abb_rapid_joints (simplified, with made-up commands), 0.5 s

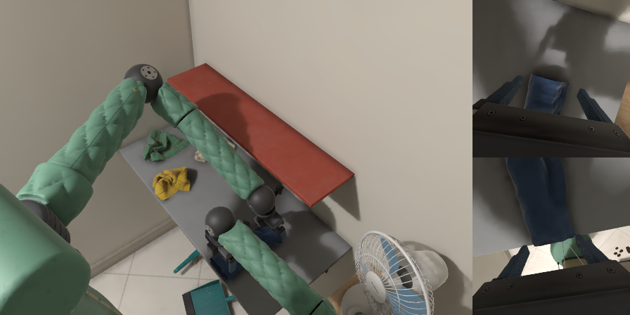R joints 62 12 -89 114 -117 96 96, 506 177 75, 0 0 -100, 7 -100 0, 91. L joints 97 42 -125 115 60 -58 -92, 720 187 69, 30 2 -95, 6 -100 0, 108. Torso joints 752. Base. Camera 208 -330 1164, 39 57 -72, 82 -57 0
T_ROB_R: MoveAbsJ [62.3,12.3,-89.0,113.5,-117.5,96.1,95.5], v10, fine, tool0;
T_ROB_R: g_MoveTo 91.1;
T_ROB_L: MoveAbsJ [96.5,42.1,-125.1,114.8,60.2,-58.0,-92.2], v10, fine, tool0;
T_ROB_L: g_MoveTo 108.1;
Set_torso [751.9];
Set_base [0.0,0.0,0.0];

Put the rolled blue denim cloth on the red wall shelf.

T_ROB_R: MoveAbsJ [61.6,11.9,-89.6,112.7,-118.5,95.5,95.8], v30, fine, tool0;
T_ROB_R: g_MoveTo 90.8;
T_ROB_L: MoveAbsJ [95.7,41.9,-125.3,114.1,60.7,-57.6,-92.7], v30, fine, tool0;
